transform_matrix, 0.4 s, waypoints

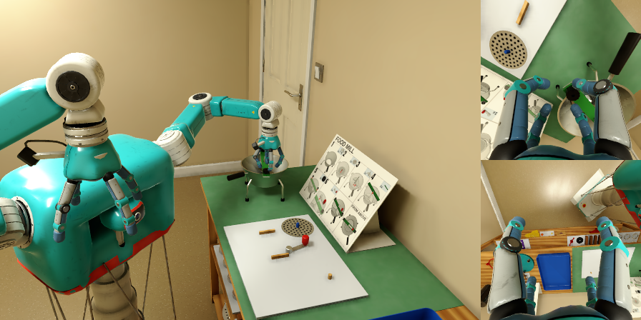R 410 -236 497, 0 0 -100, 0 100 0, 126, tips 0 -73 123, 72 0 123, 0 72 123, -72 0 123. L 218 607 199, 0 0 -100, -76 -65 0, 49, tips 0 31 123, 31 0 123, 0 -31 123, -32 0 123. Base. Camera 892 -527 830, -53 74 -42, 82 58 0
right matrix: -1.000 0.001 0.000 0.410 0.001 1.000 0.000 -0.236 0.000 0.000 -1.000 0.497; gripper: 0.126; thumb: 0.000 -0.073 0.123; index: 0.072 0.000 0.123; middle: 0.000 0.072 0.123; ring: -0.072 0.000 0.123
left matrix: 0.654 -0.756 0.000 0.218 -0.756 -0.654 0.001 0.607 -0.001 0.000 -1.000 0.199; gripper: 0.049; thumb: 0.000 0.031 0.123; index: 0.031 0.000 0.123; middle: 0.000 -0.031 0.123; ring: -0.032 0.000 0.123
base: 0.000 0.000 0.000

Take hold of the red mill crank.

right matrix: -1.000 0.001 -0.001 0.411 0.001 1.000 0.000 -0.236 0.001 0.000 -1.000 0.497
left matrix: 0.743 -0.669 0.002 0.326 -0.669 -0.743 -0.002 0.502 0.003 0.000 -1.000 0.185; gripper: 0.050; thumb: 0.000 0.032 0.123; index: 0.032 0.000 0.123; middle: 0.000 -0.032 0.123; ring: -0.032 0.000 0.124
